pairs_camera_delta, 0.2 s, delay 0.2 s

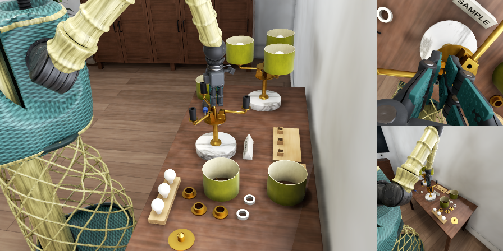R 117 -101 1475, 7 84 54, 11 53 -84, 10. Base. Camera 937, -7 -84 -53

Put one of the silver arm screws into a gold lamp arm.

position x=+0 y=+5 z=-1 rotation rx=-0.1 ry=+4.2 rz=+2.7 grip=-9 | base forward=+0 left=+0 turn_left=+0.0
